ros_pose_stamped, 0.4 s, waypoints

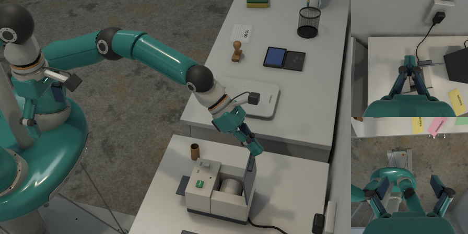R 387 -207 440, 0 0 -100, 0 -100 0, 96. L 792 24 201, 69 -22 -69, -16 -97 16, 0. Camera 911 -759 1094, -28 66 -70, 95 32 -8
right_pose: {position: {x: 0.3871, y: -0.2070, z: 0.4402}, orientation: {x: -1.000, y: 0.000, z: 0.001, w: 0.000}}
right_gripper: {position: 0.0960}
left_pose: {position: {x: 0.7918, y: 0.0241, z: 0.2010}, orientation: {x: 0.918, y: -0.043, z: 0.380, w: 0.104}}
left_gripper: {position: 0.0000}

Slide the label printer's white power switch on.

right_pose: {position: {x: 0.3869, y: -0.2070, z: 0.4403}, orientation: {x: -1.000, y: 0.000, z: 0.000, w: 0.000}}
left_pose: {position: {x: 0.7313, y: 0.0231, z: 0.1674}, orientation: {x: 0.962, y: -0.018, z: 0.266, w: 0.062}}
